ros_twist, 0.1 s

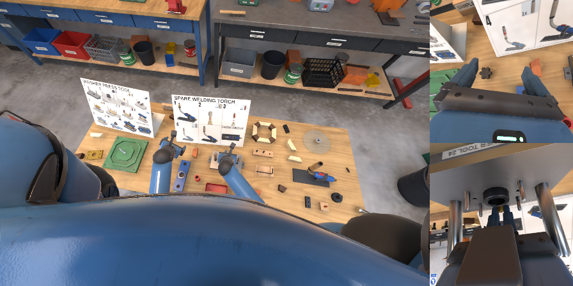R 455 -6 42, 65 0 -76, 1 100 0, 12. L 422 282 138, 63 13 -76, -21 -92 -33, 94. Base. Camera 91 10 916, 43 7 -90, 17 -99 0

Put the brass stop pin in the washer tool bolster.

right_twist: {linear: {x: 0.000, y: 0.000, z: 0.000}, angular: {x: 0.00, y: 0.00, z: 0.00}}
right_gripper: {position: 0.027}
left_twist: {linear: {x: 0.000, y: 0.000, z: 0.000}, angular: {x: 0.00, y: 0.00, z: 0.00}}
left_gripper: {position: 0.094}
cmd_vel: {linear: {x: 0.000, y: 0.000}, angular: {z: 0.00}}
